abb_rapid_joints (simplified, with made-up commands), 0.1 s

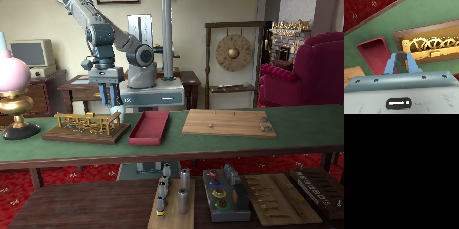R joints 54 49 68 101 -49 66 -130, 560 -79 145, 0 1 -100, -35 -94 -1, 23. Torso joints 495. Base. Camera 1424 98 398, -94 4 -33, 5 100 -3
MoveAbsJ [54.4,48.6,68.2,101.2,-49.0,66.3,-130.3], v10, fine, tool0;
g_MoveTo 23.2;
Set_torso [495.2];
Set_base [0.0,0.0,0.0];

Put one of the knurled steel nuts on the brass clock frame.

MoveAbsJ [55.5,49.4,68.3,100.4,-50.2,67.0,-135.5], v150, fine, tool0;
g_MoveTo 0.5;
